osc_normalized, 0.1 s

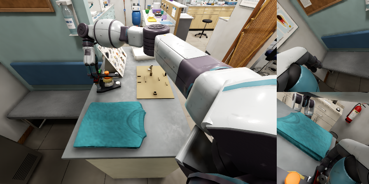R 789 -293 145, 1 0 -100, -70 72 0, 33, tips 22 31 153, 33 84 155, 9 84 155. L 722 176 465, 0 0 -100, -100 0 0, 119, tips 22 14 152, 30 -130 154, 6 -130 154. Base. Head -47 45. Camera 170 -58 571, 48 -51 -71, -73 -68 0

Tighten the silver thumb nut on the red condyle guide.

[0.000, 0.000, 0.000, 0.003, -0.002, 0.007, 0.45, 0.000, 0.000, 0.000, 0.000, 0.000, 0.000, 0.000, 0.000, 0.000, 0.000, 0.000, 0.000, 0.000, 0.000, 0.000, -1.00, 0.000, 0.000, 0.000, 0.000, 0.000, 0.000, 0.000, 0.000, 0.000, 0.000, 0.000, 0.000, 0.000, 0.000]
